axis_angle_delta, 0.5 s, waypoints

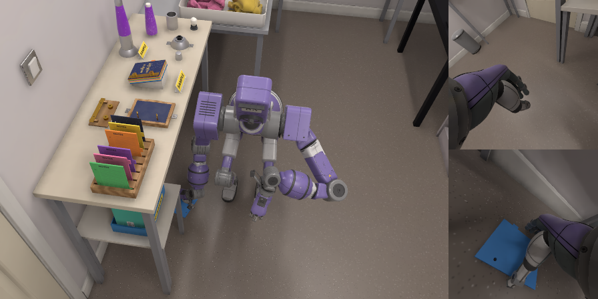R 147 -356 24, -13 3 -99, -33 -94 2, 96, tips 15 -20 119, 21 114 120, 4 114 121, -12 114 118. L 426 65 484, -22 -4 -97, -95 23 21, 13, tips 15 -33 125, 24 -61 126, 6 -60 125, -10 -40 66. Base. Camera 1356 41 2012, -64 -8 -77, -15 99 2

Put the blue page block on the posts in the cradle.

right position: -0.1 -0.1 -0.9; rotation: -0.26 -0.96 -0.03 0.3; thumb: 0.0 -0.1 -0.1; index: 0.0 0.1 -0.1; middle: 0.0 0.1 0.0; ring: 0.0 0.1 0.0
left position: 0.0 0.0 0.0; gripper: 1.3; thumb: 0.0 0.0 0.0; index: 0.0 0.0 0.0; ring: 0.0 0.0 0.0
base: 0.0 0.0 0.0
